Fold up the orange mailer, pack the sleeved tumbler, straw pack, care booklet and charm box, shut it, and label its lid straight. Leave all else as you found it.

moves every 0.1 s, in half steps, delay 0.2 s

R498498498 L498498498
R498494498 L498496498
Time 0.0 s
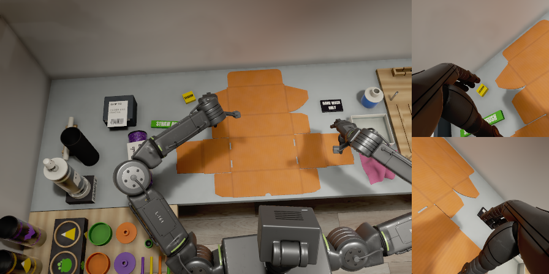C565 R597795386500600500489500599081t513490603i518589604m503590605r489590602l476588586e654758310 L489775404500600500511500401081t513510603i518411604m503410605r489410602l476412586e434728330

R498486498e500486502 L498486498e502488502
R498472498e500472502 L498472498e502474502
R498456498e500454502 L498456498e502458502
R498440498e500444502 L498442498e502448500
R498432498e499442504 L498434498e502444500
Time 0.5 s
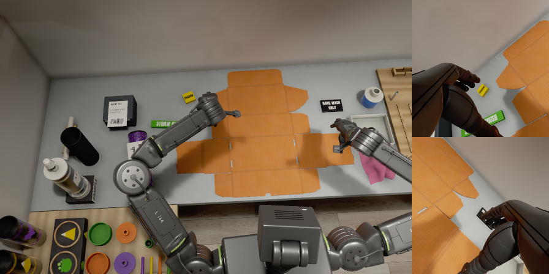C565 R597793386500600500489500599081t513490603i518589604m503590605r489590602l476588586e654756310 L489773405500600500511500401081t513510603i518411604m503410605r489410602l476412586e434726330

R498434498e499442504 L498434498e502442500
R498434498e499440504 L498434498e502442500
R498440498e500442502 L498440498e502444500
R498442498e500444502 L498444498e502446502
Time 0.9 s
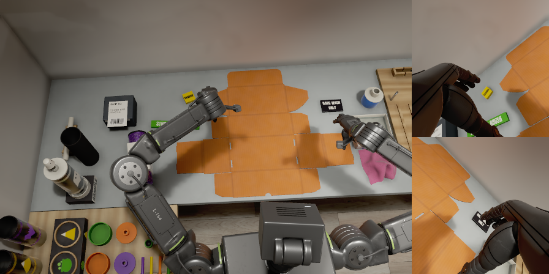C565 R597784386500600500489500599081t513490603i518589604m503590605r489590602l476588586e654748310 L489764405500600500511500401081t513510603i518411604m503410605r489410602l476412586e434718330

R498444498e500444502 L498444498e500446502
R498444498e500442502 L498442498e500444502
R498438498e500438502 L498438498e500442502
R498436498e500436502 L498438498e502440500
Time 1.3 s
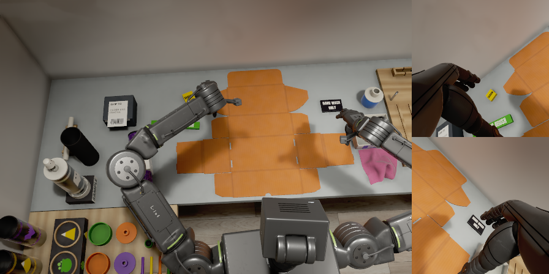C565 R597775386500600500489500599081t513490603i518589604m503590605r489590602l476588586e654739310 L489755405500600500511500401081t513510603i518411604m503410605r489410602l476412586e434709330

R498442498e500440502 L498442498e502442502
R498440498e500440502 L498440498e502442502
R498440498e500440502 L498440498e502442502
R498440498e500440502 L498442498e500442502
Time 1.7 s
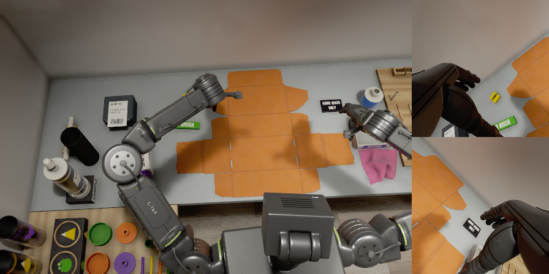C565 R597766386500600500489500599081t513490603i518589604m503590605r489590602l476588586e654730310 L489746405500600500511500401081t513510603i518411604m503410605r489410602l476412586e434700330

R498448498e500440502 L499450496e500444502
R498462498e500452502 L499464496e500456502
hold
hold
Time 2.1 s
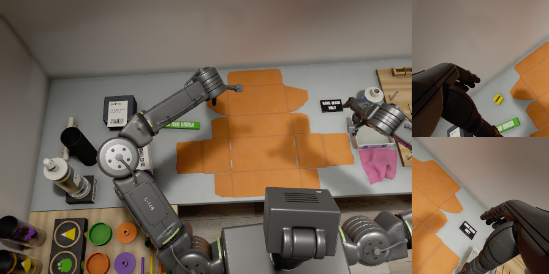C565 R597758386500600500489500599081t513490603i518589604m503590605r489590602l476588586e654721310 L489738405500600500511500401081t513510603i518411604m503410605r489410602l476412586e434691330

hold
hold
hold
hold
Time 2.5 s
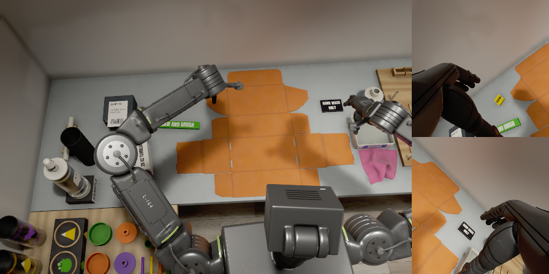C565 R597755386500600500489500599081t513490603i518589604m503590605r489590602l476588586e654718310 L489735405500600500511500401081t513510603i518411604m503410605r489410602l476412586e434687330

B500494495
B499483485
B497473475
B497471473
B498479481
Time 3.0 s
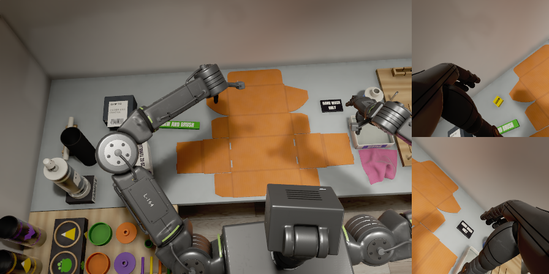C565 R600754385501600500491500600081t513490603i518589604m503590605r489590602l476588586e657718308 L492735405501600500509500400081t513510603i518411604m503410605r489410602l476412586e438687332

hold
L480500500
hold
hold
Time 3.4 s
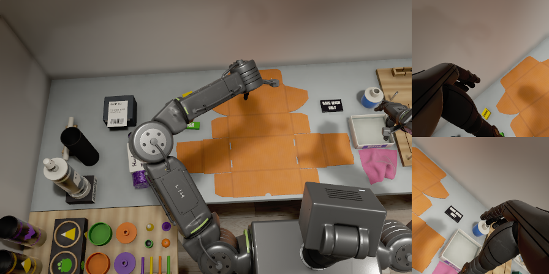C565 R620755380499600500497500600081t513490603i518589604m503590605r489590602l476588586e669717301 L514734407499600500503500400081t513510603i518411604m503410605r489410602l476412586e451687337

hold
hold
hold
hold
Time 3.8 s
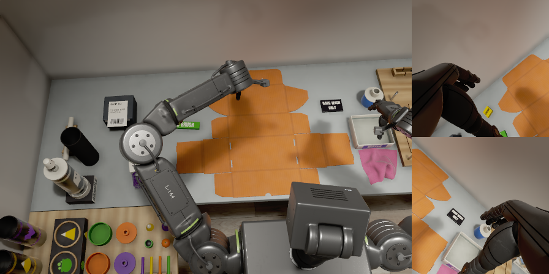C565 R615754381500600500496500600081t513490603i518589604m503590605r489590602l476588586e668718301 L509735407500600500504500400081t513510603i518411604m503410605r489410602l476412586e450687336

hold
hold
hold
hold
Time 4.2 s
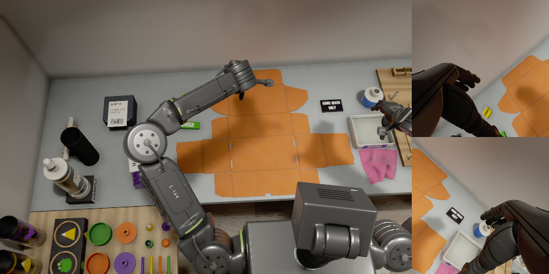C565 R616755381500600500496500600081t513490603i518589604m503590605r489590602l476588586e668717301 L510734407500600500504500400081t513510603i518411604m503410605r489410602l476412586e450687336

hold
Rt515507502i501506498m500503500
Rt540533497i502517491m500513497r499506498l499501499
Rt549558483i503524485m500527490r498518492l497505497
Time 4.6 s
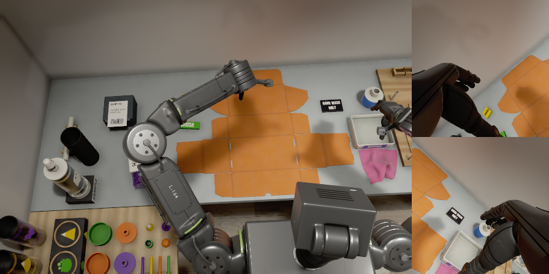C565 R616755381500600500496500600081t513490603i518589604m503590605r489590602l476588586e668718301 L510734407500600500504500400081t513510603i518411604m503410605r489410602l476412586e450687336

Rt531574466i504525480m500527488r497522488l493510492
Rt499566463m500524485r497522484l492513489
Rt484541476l493512487
Rt484519490m501507493r499508492l496507492
